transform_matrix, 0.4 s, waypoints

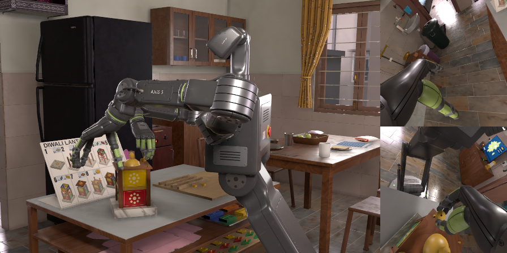R 421 -159 239, -1 0 -100, -76 64 1, 17, tips 14 25 124, 24 55 126, 6 57 125, -10 43 56, -22 42 51. L 314 400 325, 1 0 -100, -100 0 -1, 96, tips 15 12 123, 21 -106 124, 4 -106 125, -13 -107 122, -28 -104 102. Base. Camera -273 1419 574, 31 -94 -12, -95 -31 1
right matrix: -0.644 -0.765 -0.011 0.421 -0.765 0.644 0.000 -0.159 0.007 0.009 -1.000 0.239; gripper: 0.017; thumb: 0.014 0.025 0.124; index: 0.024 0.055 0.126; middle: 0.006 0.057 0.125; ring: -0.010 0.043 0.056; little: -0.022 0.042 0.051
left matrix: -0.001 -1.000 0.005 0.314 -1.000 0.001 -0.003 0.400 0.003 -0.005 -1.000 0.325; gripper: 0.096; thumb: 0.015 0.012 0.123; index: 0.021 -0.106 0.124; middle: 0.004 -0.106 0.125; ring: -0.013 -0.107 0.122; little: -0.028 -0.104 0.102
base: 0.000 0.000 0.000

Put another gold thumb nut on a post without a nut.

right matrix: -0.644 -0.765 -0.011 0.419 -0.765 0.645 0.000 -0.159 0.007 0.009 -1.000 0.234; gripper: 0.002; thumb: 0.016 0.037 0.122; index: 0.023 0.049 0.123; middle: 0.006 0.052 0.123
left matrix: 0.000 -1.000 0.005 0.314 -1.000 0.000 -0.003 0.400 0.003 -0.005 -1.000 0.325
